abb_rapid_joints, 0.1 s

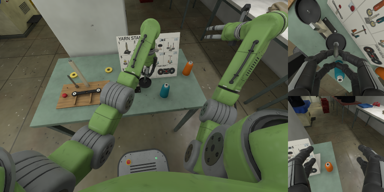R joints 35 3 83 54 51 -102 108, 621 -472 348, 83 -17 -53, -21 -98 -1, 116, tips 18 -66 147, 18 66 147, -18 66 146, -18 -66 147. L joints -31 39 51 24 63 -152 -127, 571 -92 163, 0 1 -100, 75 -67 0, 6, tips 18 11 146, 18 -12 146, -18 -5 144, -18 6 144. Torso joints 587. Base. Camera 102 -12 659, 53 -6 -85, -12 -99 0
T_ROB_R: MoveAbsJ [34.6,3.3,83.1,54.2,51.1,-102.3,107.9], vmax, fine, tool0;
T_ROB_R: g_MoveTo 116.0;
T_ROB_R: Set_thumb [18.4,-66.1,146.6];
T_ROB_R: Set_index [18.4,65.9,146.6];
T_ROB_R: Set_middle [-18.4,65.8,146.3];
T_ROB_R: Set_ring [-18.4,-65.9,146.8];
T_ROB_L: MoveAbsJ [-30.6,39.5,51.3,23.8,63.3,-152.3,-127.5], vmax, fine, tool0;
T_ROB_L: g_MoveTo 6.4;
T_ROB_L: Set_thumb [18.4,10.8,145.9];
T_ROB_L: Set_index [18.4,-11.6,146.0];
T_ROB_L: Set_middle [-18.4,-5.3,143.7];
T_ROB_L: Set_ring [-18.4,5.6,143.8];
Set_torso [586.9];
Set_base [0.0,0.0,0.0];

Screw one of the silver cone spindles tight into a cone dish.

T_ROB_R: MoveAbsJ [34.6,3.3,83.1,54.1,51.1,-102.3,107.9], vmax, fine, tool0;
T_ROB_R: g_MoveTo 116.5;
T_ROB_R: Set_index [18.4,66.1,146.6];
T_ROB_R: Set_middle [-18.4,65.2,146.6];
T_ROB_R: Set_ring [-18.4,-65.4,146.6];
T_ROB_L: MoveAbsJ [-30.1,37.8,50.3,28.6,69.6,-159.3,-150.5], vmax, fine, tool0;
T_ROB_L: g_MoveTo 0.0;
T_ROB_L: Set_thumb [18.4,-4.2,138.9];
T_ROB_L: Set_index [18.4,9.1,135.9];
T_ROB_L: Set_middle [-18.4,9.7,135.7];
T_ROB_L: Set_ring [-18.4,-8.9,136.3];
Set_base [0.1,0.1,0.0];
